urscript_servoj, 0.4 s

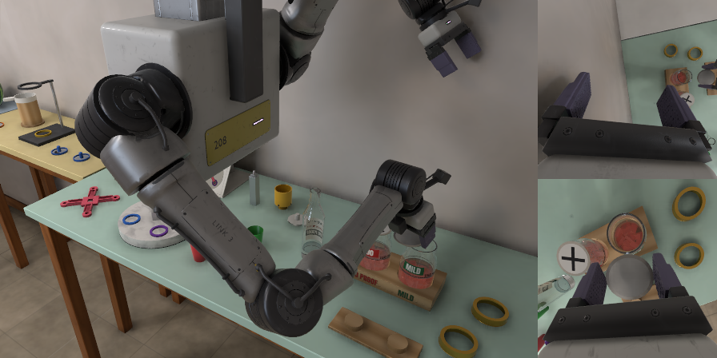R joints 43 -3 -68 96 -142 83 7, 401 192 197, 14 45 -88, 95 -30 0, 65. L joints 146 -10 115 132 95 63 -142, 381 469 509, 67 2 -75, -26 -93 -26, 94. Torso joints 603. Base. Camera 556 -615 749, -48 73 -48, 84 55 -1
servoj([0.7426, -0.0451, -1.1913, 1.6820, -2.4751, 1.4555, 0.1169]) # right
rq_move(78) # right
servoj([2.5548, -0.1736, 2.0027, 2.3076, 1.6504, 1.1025, -2.4776]) # left
rq_move(0) # left
set_torso([0.603])
set_base([0.000, 0.000, 0.0000])

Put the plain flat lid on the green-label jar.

servoj([0.7512, -0.1682, -1.2077, 1.4567, -2.5030, 1.3597, 0.0648]) # right
rq_move(87) # right
servoj([2.5553, -0.1738, 2.0021, 2.3073, 1.6492, 1.1026, -2.4768]) # left
